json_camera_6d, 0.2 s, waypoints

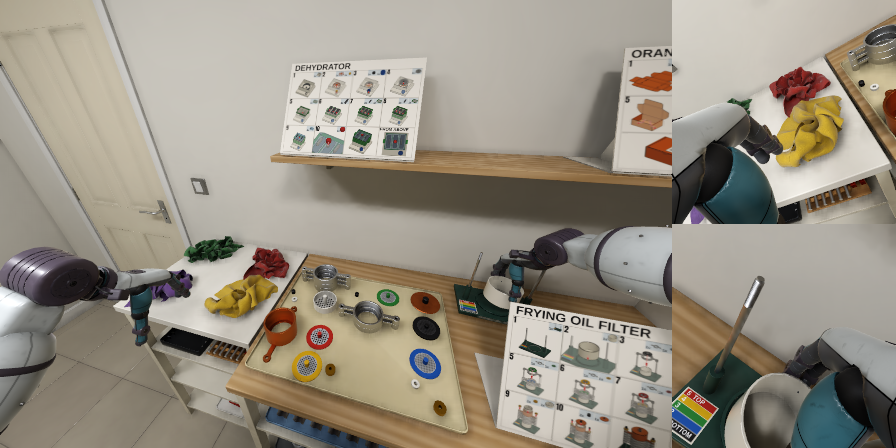R 591 220 782, -3 92 38, 22 -37 90, 96, tips 22 0 153, 33 117 155, 9 116 154. L -443 228 578, -1 88 47, -7 47 -88, 119, tips 21 14 152, 30 -130 154, 6 -130 154. Base. Camera 684, 0 -88 -47
{"right": {"position": [0.591, 0.220, 0.782], "rotation": [-0.974, -0.109, 0.198, 0.224, -0.367, 0.903], "gripper": 0.096, "thumb": [0.022, 0.000, 0.153], "index": [0.033, 0.117, 0.155], "middle": [0.009, 0.116, 0.154]}, "left": {"position": [-0.443, 0.228, 0.578], "rotation": [0.997, 0.038, -0.060, -0.071, 0.467, -0.882], "gripper": 0.119, "thumb": [0.021, 0.014, 0.152], "index": [0.030, -0.130, 0.154], "middle": [0.006, -0.130, 0.154]}, "base": [0.000, 0.000, 0.000]}

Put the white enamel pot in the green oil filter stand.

{"right": {"position": [0.595, 0.230, 0.810], "rotation": [-0.974, -0.105, 0.202, 0.227, -0.378, 0.897], "gripper": 0.081, "thumb": [0.023, 0.025, 0.154], "index": [0.032, 0.104, 0.156], "middle": [0.009, 0.101, 0.153]}, "left": {"position": [-0.444, 0.229, 0.578], "rotation": [0.997, 0.036, -0.061, -0.071, 0.467, -0.881], "gripper": 0.119, "thumb": [0.021, 0.014, 0.152], "index": [0.030, -0.130, 0.154], "middle": [0.006, -0.130, 0.154]}, "base": [0.000, 0.000, 0.000]}
